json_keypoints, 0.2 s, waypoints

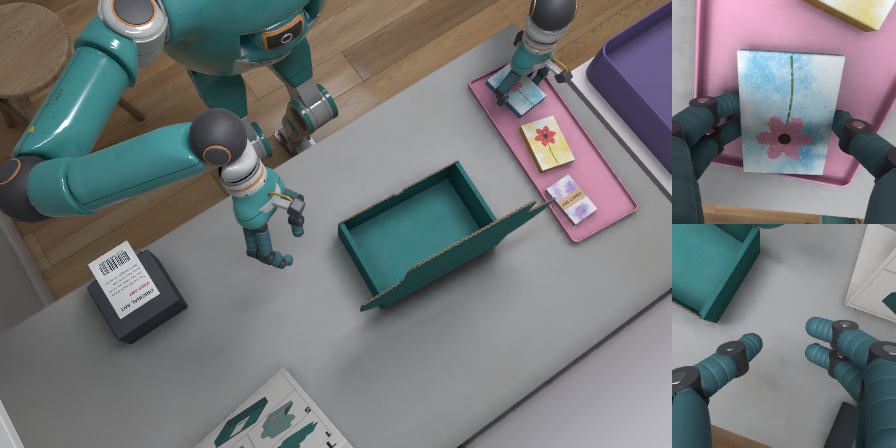R 527 -216 1024, 46 9 -88, 47 -87 16, 33, tips 0 -26 145, 12 25 147, -12 24 147. L 462 354 842, 7 1 -100, 9 -100 0, 65, tips 0 44 146, 12 -39 147, -12 -39 147. Base. Camera 772 -307 1948, -24 17 -96, 56 83 1
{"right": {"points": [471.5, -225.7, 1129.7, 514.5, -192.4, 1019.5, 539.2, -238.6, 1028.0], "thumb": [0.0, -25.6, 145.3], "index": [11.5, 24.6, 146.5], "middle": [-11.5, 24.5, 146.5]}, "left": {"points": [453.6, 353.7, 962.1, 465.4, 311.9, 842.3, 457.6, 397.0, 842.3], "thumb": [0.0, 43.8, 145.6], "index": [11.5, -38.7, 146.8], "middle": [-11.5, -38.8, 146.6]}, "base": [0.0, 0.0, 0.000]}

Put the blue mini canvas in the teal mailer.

{"right": {"points": [471.5, -225.8, 1129.7, 514.4, -192.2, 1019.4, 539.3, -238.9, 1027.9], "thumb": [0.0, -26.6, 145.1], "index": [11.5, 25.5, 146.5], "middle": [-11.5, 24.8, 146.6]}, "left": {"points": [455.8, 347.6, 995.0, 467.3, 312.7, 875.4, 461.1, 383.3, 875.2], "thumb": [0.0, 33.2, 145.0], "index": [11.5, -30.5, 146.1], "middle": [-11.5, -30.8, 145.6]}}
